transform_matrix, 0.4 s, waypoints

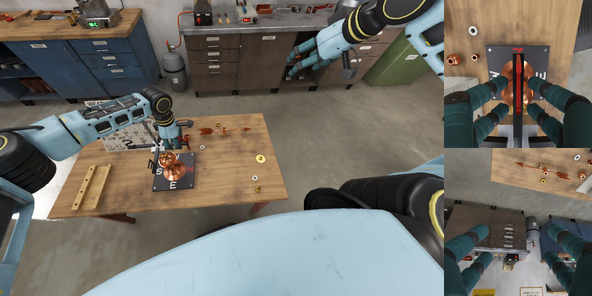R 454 -399 552, 62 0 -79, 0 100 0, 65, tips 19 -41 131, 19 41 131, -19 40 131, -19 -40 131. L 513 37 272, 0 1 -100, -96 27 0, 21, tips 19 19 131, 19 -19 131, -19 -19 131, -19 19 131. Base. Camera 119 -26 782, 51 -18 -84, -34 -94 0
right matrix: -0.788 -0.002 0.616 0.454 0.000 1.000 0.003 -0.399 -0.616 0.002 -0.788 0.552; gripper: 0.065; thumb: 0.019 -0.041 0.131; index: 0.019 0.041 0.131; middle: -0.019 0.040 0.131; ring: -0.019 -0.040 0.131
left matrix: -0.269 -0.963 -0.003 0.513 -0.963 0.269 0.005 0.037 -0.004 0.004 -1.000 0.272; gripper: 0.021; thumb: 0.019 0.019 0.131; index: 0.019 -0.019 0.131; middle: -0.019 -0.019 0.131; ring: -0.019 0.019 0.131
base: 0.000 0.000 0.000

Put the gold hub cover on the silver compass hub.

right matrix: -0.803 0.106 0.586 0.452 0.085 0.994 -0.063 -0.397 -0.590 -0.001 -0.808 0.496; gripper: 0.041; thumb: 0.019 -0.029 0.131; index: 0.019 0.029 0.131; middle: -0.019 0.028 0.131; ring: -0.019 -0.028 0.131
left matrix: -0.269 -0.963 -0.003 0.512 -0.963 0.269 0.005 0.037 -0.004 0.004 -1.000 0.321; middle: -0.019 -0.020 0.131
